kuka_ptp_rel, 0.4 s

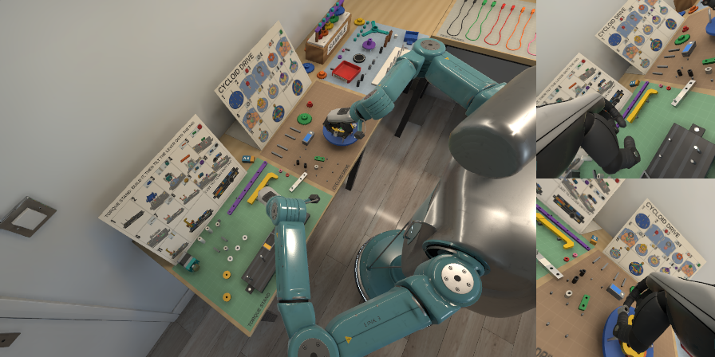R joints 98 36 -81 123 53 -96 87, 505 -114 111, 0 1 -100, 100 -8 0, 3, tips 18 34 106, 19 58 108, 7 45 64. L joints 104 63 -85 118 69 -66 42, 537 241 125, 0 0 -100, -96 29 0, 10, tips 17 -29 106, 18 -65 107, 6 -43 74. Torso joints 209. Base. Camera 286 461 916, 36 -33 -87, -82 -55 -13

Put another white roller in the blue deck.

R: PTP_REL {A1 -1.50, A2 14.94, A3 1.14, A4 2.87, A5 0.09, A6 4.66, A7 -5.57}
R: GRIP(0.0)
L: PTP_REL {A1 -0.15, A2 -0.04, A3 -0.09, A4 -0.09, A5 -0.11, A6 0.14, A7 -0.01}
L: GRIP(10.0)
SET_torso({t1 0.9})
